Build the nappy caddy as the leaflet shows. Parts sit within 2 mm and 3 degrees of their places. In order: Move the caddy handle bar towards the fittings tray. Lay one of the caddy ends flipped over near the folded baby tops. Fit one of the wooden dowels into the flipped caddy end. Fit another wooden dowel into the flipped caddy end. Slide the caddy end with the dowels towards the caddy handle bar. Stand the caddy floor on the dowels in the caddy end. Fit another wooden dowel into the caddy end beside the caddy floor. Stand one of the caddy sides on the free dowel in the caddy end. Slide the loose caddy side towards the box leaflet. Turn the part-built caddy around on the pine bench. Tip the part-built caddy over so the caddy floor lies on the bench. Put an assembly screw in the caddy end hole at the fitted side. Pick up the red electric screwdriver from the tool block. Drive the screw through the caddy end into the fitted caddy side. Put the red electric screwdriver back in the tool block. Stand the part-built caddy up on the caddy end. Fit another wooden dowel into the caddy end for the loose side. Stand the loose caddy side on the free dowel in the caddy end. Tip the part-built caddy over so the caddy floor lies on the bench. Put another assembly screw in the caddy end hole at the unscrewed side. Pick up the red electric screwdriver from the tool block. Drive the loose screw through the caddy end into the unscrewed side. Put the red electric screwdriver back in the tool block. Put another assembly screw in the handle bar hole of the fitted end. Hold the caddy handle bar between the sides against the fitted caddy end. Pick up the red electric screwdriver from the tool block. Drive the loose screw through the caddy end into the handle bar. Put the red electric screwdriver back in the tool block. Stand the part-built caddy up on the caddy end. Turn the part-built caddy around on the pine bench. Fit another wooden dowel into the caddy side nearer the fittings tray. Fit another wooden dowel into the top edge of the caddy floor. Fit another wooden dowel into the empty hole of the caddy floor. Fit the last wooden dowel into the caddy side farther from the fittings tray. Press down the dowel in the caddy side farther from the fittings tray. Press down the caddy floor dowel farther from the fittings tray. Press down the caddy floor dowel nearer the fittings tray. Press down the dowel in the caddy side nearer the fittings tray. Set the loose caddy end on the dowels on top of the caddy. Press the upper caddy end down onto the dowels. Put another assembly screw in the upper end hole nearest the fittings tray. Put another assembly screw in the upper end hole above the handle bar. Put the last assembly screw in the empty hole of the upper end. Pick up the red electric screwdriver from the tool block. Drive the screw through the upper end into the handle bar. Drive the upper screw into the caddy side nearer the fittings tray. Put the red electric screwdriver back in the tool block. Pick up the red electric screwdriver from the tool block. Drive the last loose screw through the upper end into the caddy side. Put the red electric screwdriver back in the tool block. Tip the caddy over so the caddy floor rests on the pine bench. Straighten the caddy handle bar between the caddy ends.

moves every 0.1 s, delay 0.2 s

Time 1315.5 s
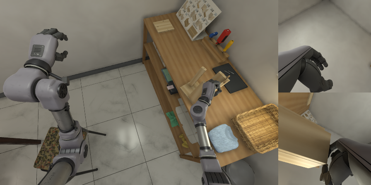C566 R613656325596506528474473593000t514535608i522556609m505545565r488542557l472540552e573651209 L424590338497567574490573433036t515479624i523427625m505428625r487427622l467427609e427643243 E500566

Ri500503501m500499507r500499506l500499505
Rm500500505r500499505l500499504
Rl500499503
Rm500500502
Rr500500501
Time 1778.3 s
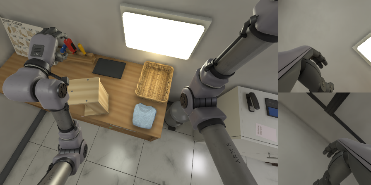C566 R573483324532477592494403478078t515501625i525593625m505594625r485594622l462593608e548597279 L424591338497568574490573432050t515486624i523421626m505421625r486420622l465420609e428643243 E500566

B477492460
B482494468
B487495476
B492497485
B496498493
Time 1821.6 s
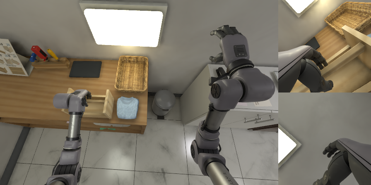C566 R571591336505567574492427568078t515501625i525593625m505594625r485594622l462593608e564643240 L413689316499599486494486401040t515481624i523426625m505426625r487425621l466425609e421650221 E500566

Lt500498500i500501500m500501500r500501500l500502500
Lt500495500i500505500m500504500r500504500l501505500
Ll501505500
Lt500495500i500505500m500504500r500504500l501505500
Lt500496500i500505500m500504500r500504500l501505500
Lt500496500i500505500m500504500r500504500l501505500
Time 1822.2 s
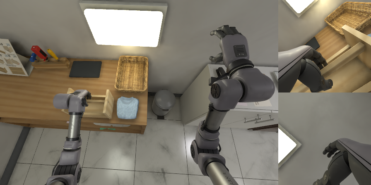C566 R571591336505567574492427567078t515501625i525593625m505594625r485594622l462593608e564643240 L412689316499599486494486401032t515476624i523430625m505429625r487429621l467429609e421650221 E500566

Lt500496500i500505500m500504500r500504500l501504500
Lt500496500i500505500m500504500r500504500l501504500
Lt500496500i500505500m500504500r500504500l501504500
Lt500496500i500505500m500504500r500504500l501504500
Lt499496500i500501500m500504500r500504500l501504500
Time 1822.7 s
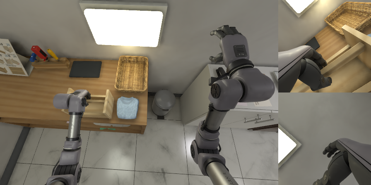C566 R571591336505567574492427567078t515501625i525593625m505594625r485594622l462593608e564643240 L413689316499599486494486401020t515471624i522437625m505435625r488435621l468436609e421650221 E500566

Lt499495500m500504501r500504500l501504500
Lt500495500i500499499m500505500r500504500l501504500
Lt501491497i499507498m500502499r501506500
Lt503474488i499516494m500507496r500503499
Lt506459476i498524490m500511493r500506498
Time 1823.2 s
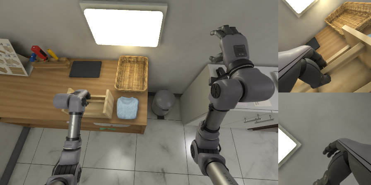C566 R571591336505567574492427567078t515501625i525593625m505594625r485594622l462593608e564643240 L413689317499599486494486401013t515467625i522438625m505439626r488440622l470442609e421650221 E500566

Lt507456472i498525488m500513493r501508497
L500500500500499500500t507456473m500513494r501507497l500503499
Ll500503499
Ll500503499
Ll500502500
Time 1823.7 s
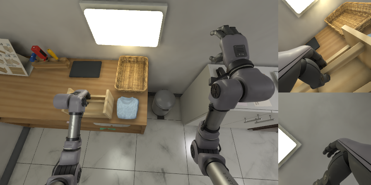C566 R571591336505567574492427567078t515501625i525593625m505594625r485594622l462593608e564643240 L413689316499599486494486401009t514464624i522440625m505440625r488441622l470443609e421650220 E500566

hold
L500500500497500500500
L500500501494500500500t508457473l500503499
L500500502490499500500
L500500502488499501500
L500501502487500501500
